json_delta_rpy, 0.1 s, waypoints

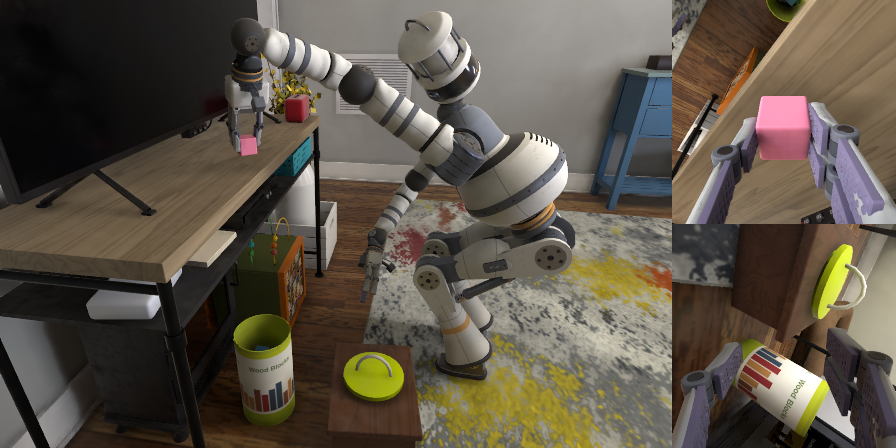R 336 91 242, -10 87 -48, -38 41 83, 70. L 562 381 816, 26 -22 -94, 65 76 0, 39. Camera 40 1196 1046, 31 -85 -43, -94 -34 0

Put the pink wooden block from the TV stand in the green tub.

{"right": {"position": {"x": 0.4, "y": 0.0, "z": -0.5}, "rotation": {"roll": 0.3, "pitch": -0.1, "yaw": -0.3}}, "left": {"position": {"x": -14.7, "y": 2.1, "z": 3.1}, "grip": 0.01}}
